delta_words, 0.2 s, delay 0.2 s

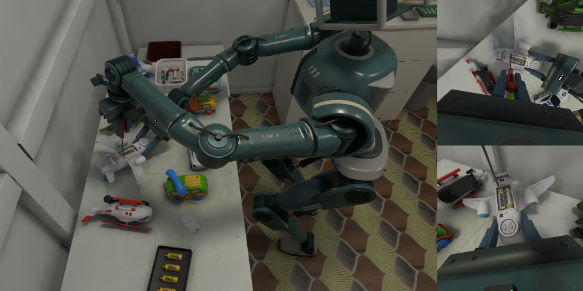R -263 820 633, -62 53 -57, -71 -8 70, 46. L -281 674 587, -21 97 -8, 67 21 72, 17. Base. Camera 1614, 0 79 62, 100 0 0

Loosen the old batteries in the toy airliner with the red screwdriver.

R up 1 tipaway 0 close 9 L left 5 down 5 near 6 close 8 B500500500
